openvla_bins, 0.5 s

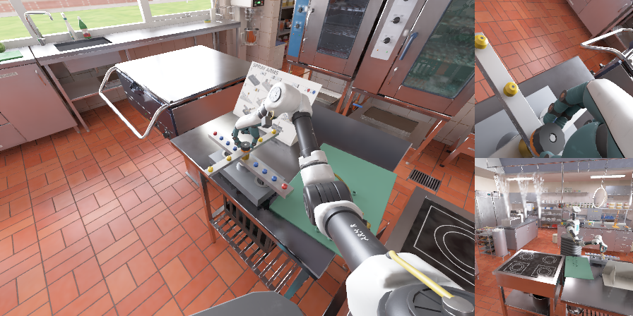R 30 -49 714, 0 72 69, -93 -26 27, 29, tips 11 25 124, 24 68 125, 7 71 126, -10 40 60, -21 40 54. Base. Head -17 44. Camera 622, 0 -72 -69

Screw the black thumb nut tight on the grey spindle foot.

128 128 128 129 203 200 33 133 129 127 128 127 128 128 127 127 128 129 126 127 130 125 128 128 128 128 128
